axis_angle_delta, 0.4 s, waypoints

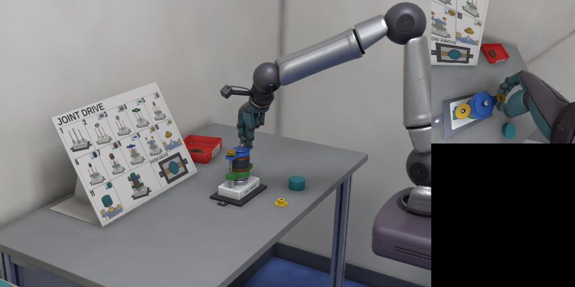R 556 32 148, 0 0 -100, 73 -69 0, 16, tips 15 31 124, 25 61 125, 7 63 125, -10 42 56, -22 42 51. Base. Camera -253 1469 749, 50 -79 -35, -84 -54 0

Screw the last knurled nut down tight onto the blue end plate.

position: -0.1 0.0 0.0; rotation: -0.04 0.05 -1.00 10.7; gripper: 0.1; thumb: 0.4 2.0 -0.7; index: -0.3 -1.0 -0.3; middle: -0.2 -1.2 -0.4; ring: 0.0 0.0 0.0; little: 0.0 0.0 0.0
base: 0.0 0.0 0.0
